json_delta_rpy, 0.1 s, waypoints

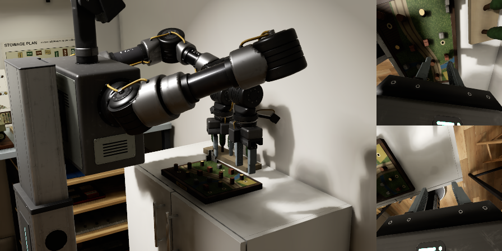R 383 -300 971, 0 0 -100, -13 -99 0, 60. L 508 -10 902, 0 0 -100, 91 -42 -1, 40. Base. Camera -431 -1379 1481, 49 83 -28, 86 -51 -3

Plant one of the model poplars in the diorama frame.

{"right": {"position": {"x": 0.4, "y": 1.0, "z": 0.5}, "rotation": {"roll": 0.3, "pitch": 0.3, "yaw": -0.1}}, "left": {"position": {"x": 42.8, "y": 32.7, "z": 10.0}, "rotation": {"roll": 0.0, "pitch": 0.0, "yaw": 21.9}}}
